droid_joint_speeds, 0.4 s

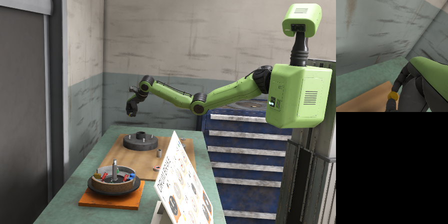R joints 49 37 59 -86 55, 608 -565 963, 12 6 -99, 24 -97 -3, 5, tips 17 32 106, 18 60 108, 6 44 68, -10 41 61. Torso joints 689. Base. Camera 905 1067 1380, -29 -93 -22, -96 28 6

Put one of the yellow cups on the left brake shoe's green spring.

[0.19, -0.24, -0.10, 0.21, -0.51, 0.97, 0.000, 0.000, 0.000, 0.000, 0.000, 0.000, 0.000, 0.000, 0.000, 0.000, 0.000, 0.000, 0.000, 0.000, 0.000, 0.000]
